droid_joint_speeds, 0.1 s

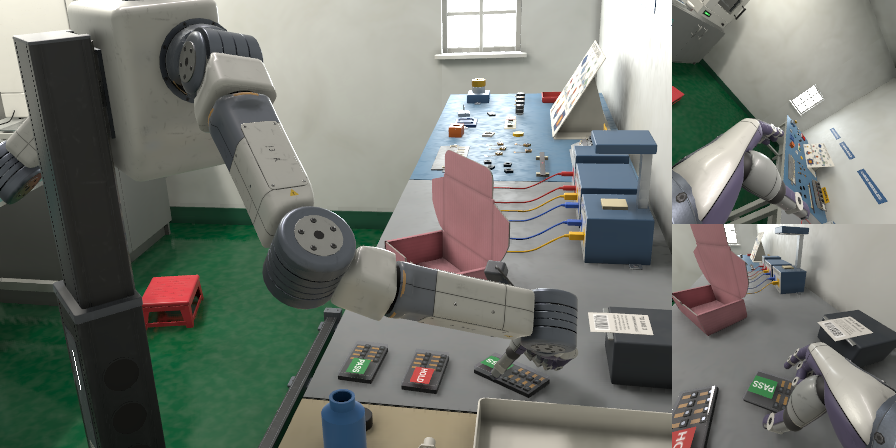R joints -15 54 10 68 112 -63 -45, 385 -504 37, -9 55 -83, 99 17 0, 51, tips 15 1 125, 15 91 125, 6 43 75, -10 40 66, -21 39 60. L joints -49 10 61 138 73 -22 71, 309 499 369, 95 -31 1, -31 -95 8, 96, tips 15 12 123, 21 -106 124, 4 -106 125, -13 -107 122, -28 -104 102. Torso joints 800. Base. Camera -353 -1232 657, 48 81 -35, 85 -53 -6

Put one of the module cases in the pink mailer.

[0.13, -0.10, -0.09, -0.19, -0.04, -0.02, -0.15, 0.51, 0.000, -0.018, 0.000, 0.000, 0.035, 0.000, 0.000, 0.000, 0.000, 0.000, 0.000, 0.000, 0.000, 0.000, 0.000, 0.00, 0.00, 0.00, 0.00, 0.01, 0.00, 0.00, 0.00, 0.000, 0.000, 0.000, 0.000, 0.000, 0.000, 0.000, 0.000, 0.000, 0.000, 0.000, 0.000, 0.000, 0.000, 0.000, 0.000, 0.000, 0.000, 0.00]
